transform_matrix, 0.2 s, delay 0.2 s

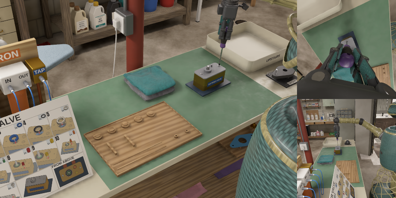R 723 -440 258, 4 1 -100, -74 67 -2, 31. Base. Camera -243 816 1043, 61 -52 -60, -63 -77 3
matrix: -0.673 -0.738 0.035 0.723 -0.739 0.674 0.013 -0.440 -0.033 -0.017 -0.999 0.258; gripper: 0.031
base: 0.000 0.000 0.000

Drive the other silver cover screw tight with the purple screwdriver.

matrix: -0.448 -0.894 0.019 0.724 -0.894 0.448 0.025 -0.441 -0.031 -0.006 -1.000 0.260; gripper: 0.022
